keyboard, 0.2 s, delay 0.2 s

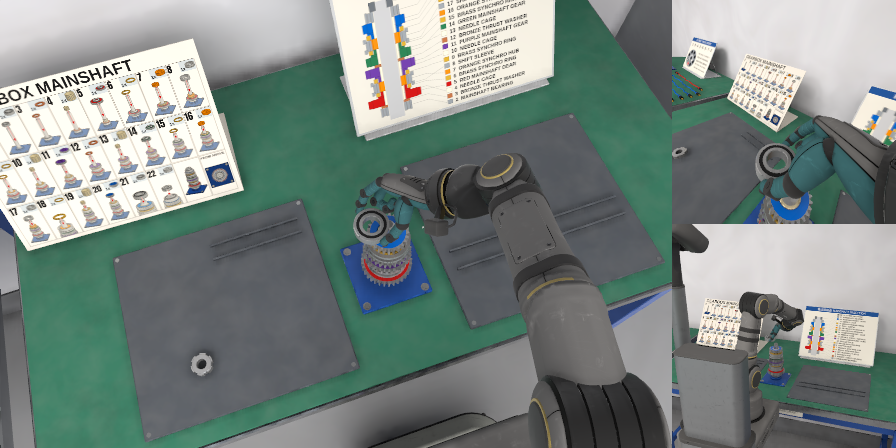R 14 759 348, -49 81 -32, -56 -1 83, 32, tips 12 8 104, 13 67 105, 5 38 53. Base. Camera 983, -5 91 42, 100 5 0

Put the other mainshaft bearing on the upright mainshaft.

> d1 f1 x15
